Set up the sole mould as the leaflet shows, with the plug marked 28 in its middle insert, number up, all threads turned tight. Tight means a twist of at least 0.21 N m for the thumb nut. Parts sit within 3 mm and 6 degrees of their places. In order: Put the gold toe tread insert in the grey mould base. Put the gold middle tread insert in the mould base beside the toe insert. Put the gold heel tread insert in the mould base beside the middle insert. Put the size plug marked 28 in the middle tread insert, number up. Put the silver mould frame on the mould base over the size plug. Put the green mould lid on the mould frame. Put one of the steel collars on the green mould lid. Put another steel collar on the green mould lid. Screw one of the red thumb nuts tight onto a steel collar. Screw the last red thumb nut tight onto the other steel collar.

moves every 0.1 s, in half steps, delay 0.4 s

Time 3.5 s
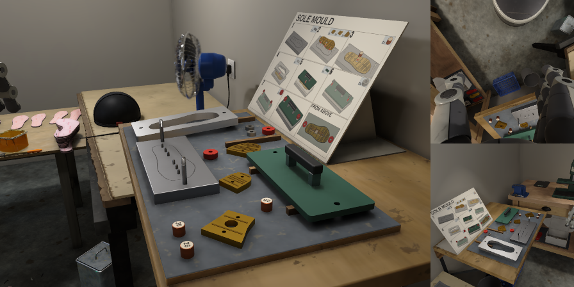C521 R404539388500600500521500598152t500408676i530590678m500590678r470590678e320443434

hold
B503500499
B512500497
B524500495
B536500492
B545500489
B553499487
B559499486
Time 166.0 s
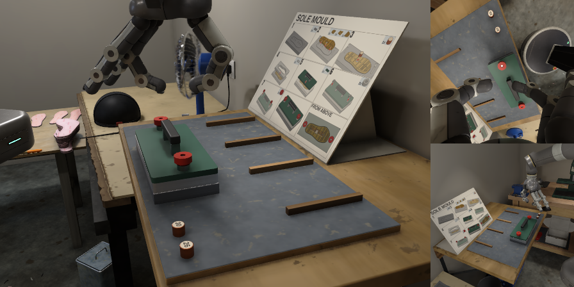C521 R486535397500600500402500519036t500469658i530625657m500529660r470624657e395443432

hold
hold
hold
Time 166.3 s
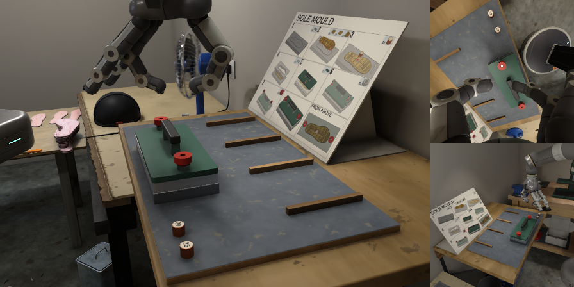C521 R486535397500600500402500519036t500469658i530625657m500529660r470624657e395443432

done
